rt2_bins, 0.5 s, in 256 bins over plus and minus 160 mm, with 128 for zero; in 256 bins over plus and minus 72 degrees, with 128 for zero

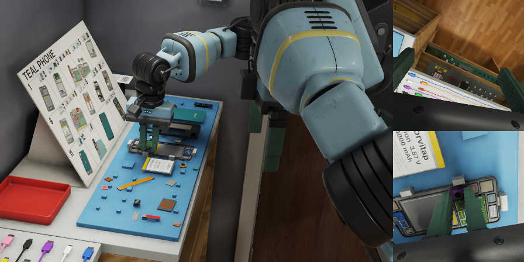R 476 -386 33, -1 0 -100, 97 -26 -1, 16. L 330 157 335, 0 0 -100, 0 100 0, 110. Base. Camera 538 923 744, -12 -88 -45, -99 10 7

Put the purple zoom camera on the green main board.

0 128 127 124 128 128 128 224 128 128 128 128 128 128 0 128 128 128
